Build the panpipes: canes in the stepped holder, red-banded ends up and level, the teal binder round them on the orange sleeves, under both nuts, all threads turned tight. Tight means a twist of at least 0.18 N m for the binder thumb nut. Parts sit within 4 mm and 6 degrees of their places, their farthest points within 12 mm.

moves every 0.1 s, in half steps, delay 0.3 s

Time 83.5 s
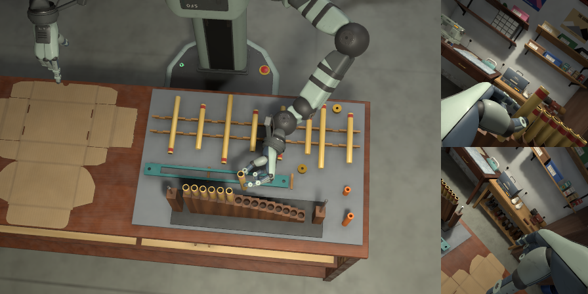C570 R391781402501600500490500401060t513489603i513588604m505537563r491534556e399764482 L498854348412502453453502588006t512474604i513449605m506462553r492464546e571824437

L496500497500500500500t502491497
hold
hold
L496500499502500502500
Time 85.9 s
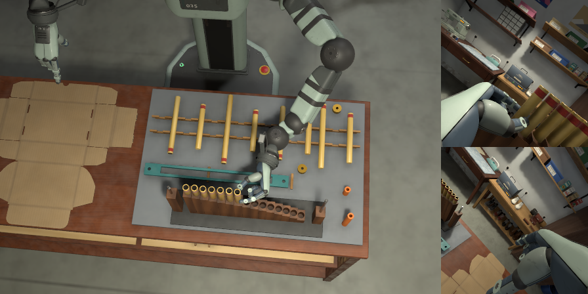C570 R391781402501600500490500401060t513489603i513588604m505537563r491534556e399764482 L494864340413501451451499587008t513475604i513447606m506462553r492464546e562831430

Lt500504500i500496500
Lt500503500i500496500m500501502r500501502
Li500497500m500500505r500502505
L503498505m500501506r500502505
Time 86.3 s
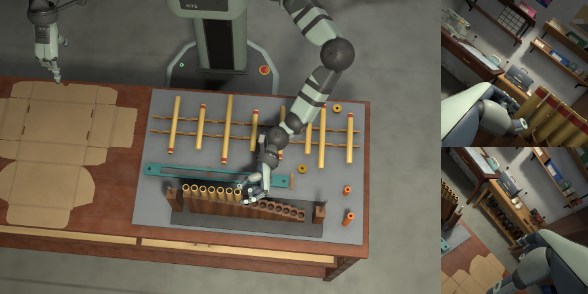C570 R391781402501600500490500401060t513489603i513588604m505537563r491534556e399764482 L494864340413501451451499587011t513477604i513445605m506462553r492464546e562831430

L516496512t500502500i500497500m499501506r500501505
L532494521498502498500m499500504r500500504
L539496529492508488500t500502500m499500503r500500504
L540502531488516477500
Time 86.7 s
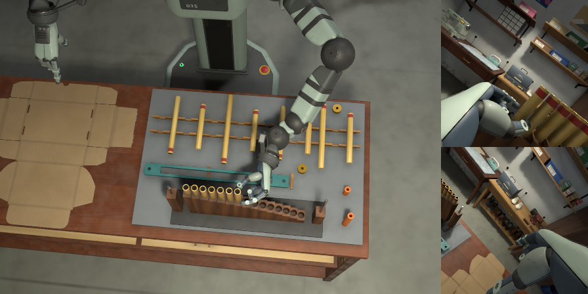C570 R391781402501600500490500401060t513489603i513588604m505537563r491534556e399764482 L495864341413501451451499587014t513480604i513442605m506463558r492466551e562831430

L538508535485524466500m500500501
L537512538480530459500
L536516542478532459500
L536518544478532459500
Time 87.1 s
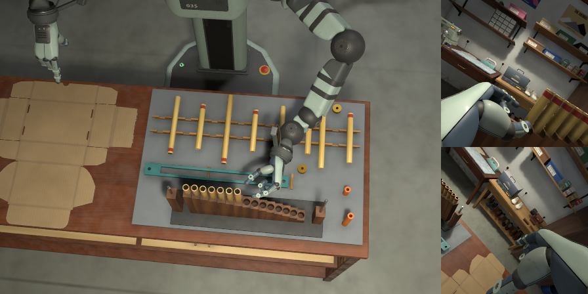C570 R391781402501600500490500401060t513489603i513588604m505537563r491534556e399764482 L503864347409509459459510591017t513481604i513439605m505464562r492466555e569829435

L535520546478532457500
L533518548478532457500
L533520548478534459500
L533520548480534459500
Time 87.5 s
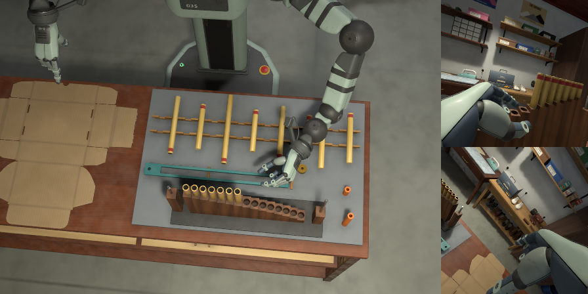C570 R391781402501600500490500401060t513489603i513588604m505537563r491534556e399764482 L511869356409534477489534593017t513482604i513439605m505464562r492466556e574826440

L532520550480534459500
L532520550480534459500
L535522548480536459500
L535520548480538461500
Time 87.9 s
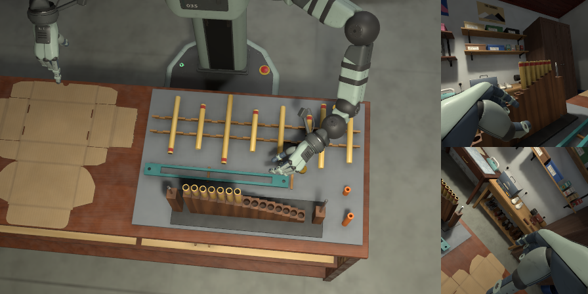C570 R391781402501600500490500401060t513489603i513588604m505537563r491534556e399764482 L519875367420559491525546585017t513482604i513439605m505464562r492466556e578821444

L535520548482538461500
L535520548484538462500
L533520546484540462500
L533520546484542462500
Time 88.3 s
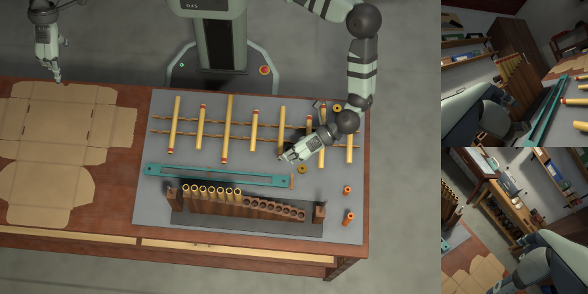C570 R391781402501600500490500401060t513489603i513588604m505537563r491534556e399764482 L528881378440580500560545566017t513482604i513439605m505464562r492466556e578815446

L534518544485542464500
L534518542487542467500
L533518538489544467500
L531518535489546467500
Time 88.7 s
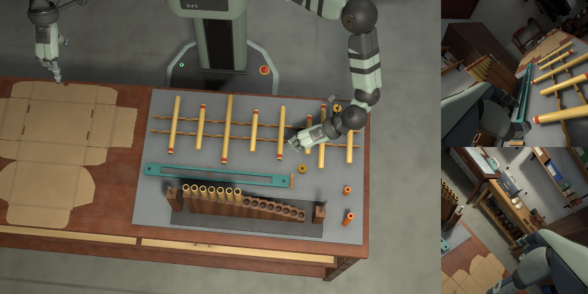C570 R391781402501600500490500401060t513489603i513588604m505537563r491534556e399764482 L537886388466594503587531538017t513482604i513439605m505464562r492466556e573807445

L526522530490544469500e456482476
L519528525493538476500
L511534515497522485500
L503536507
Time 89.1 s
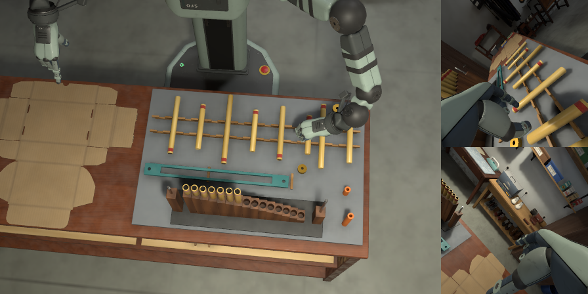C570 R391781402501600500490500401060t513489603i513588604m505537563r491534556e399764482 L546891396491600502600509504017t513482604i513439605m505464562r492466556e564800441

L500522502
L500506502
hold
hold
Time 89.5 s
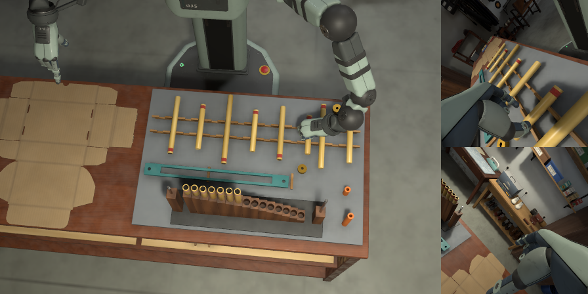C570 R391781402501600500490500401060t513489603i513588604m505537563r491534556e399764482 L548898398500600501599500490017t513482604i513439605m505464562r492466556e558801436

hold
hold
L498498500
hold
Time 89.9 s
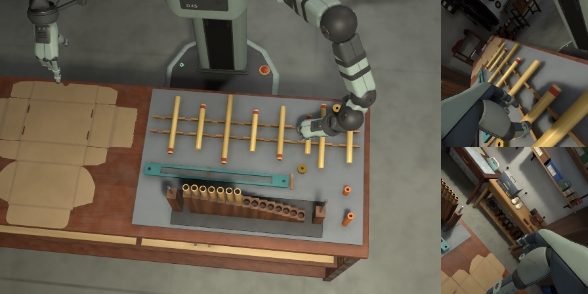C570 R391781402501600500490500401060t513489603i513588604m505537563r491534556e399764482 L548898398500600500599500490017t513482604i513439605m505464562r492466556e559802436

L498498502
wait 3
L500512502
L501528504498502500500
L501532504
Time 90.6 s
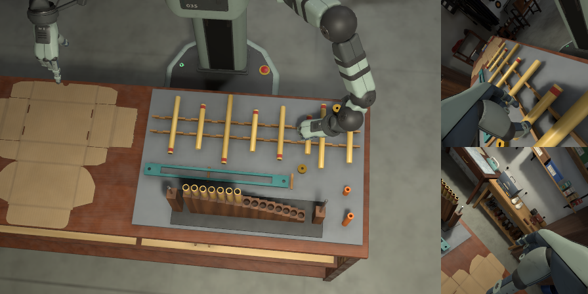C570 R391781402501600500490500401060t513489603i513588604m505537563r491534556e399764482 L548898398500600500600500490017t513482604i513439605m505464562r492466556e558802436

L500526502t500499500i500502500
L499516504t500496500i500505500
hold
Lt500496500i500505500
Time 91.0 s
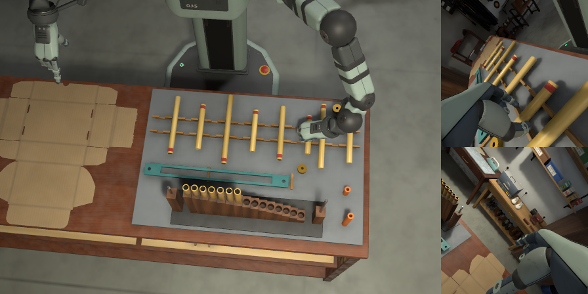C570 R391781402501600500490500401060t513489603i513588604m505537563r491534556e399764482 L548903398500600500599500489017t513482604i513439605m505464562r492466556e559805434

Lt500496500i500505500
Li500505500
Lt500497500i500505500
Lt500497500i500502500
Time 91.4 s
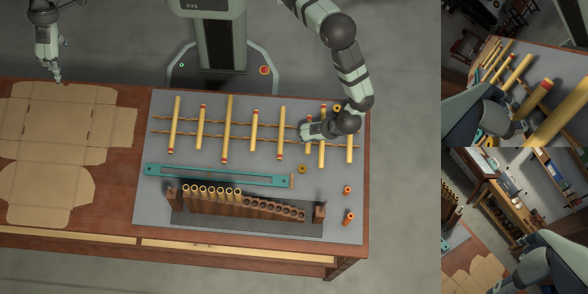C570 R391781402501600500490500401060t513489603i513588604m505537563r491534556e399764482 L548906398500600500599500489011t513478604i513444605m505464562r492466556e559807434

Lt500499500i500504499
Lt500494498i501508497m500500499r500500498
L500496502t501492497i502510496m500500497
L500478502r500500497
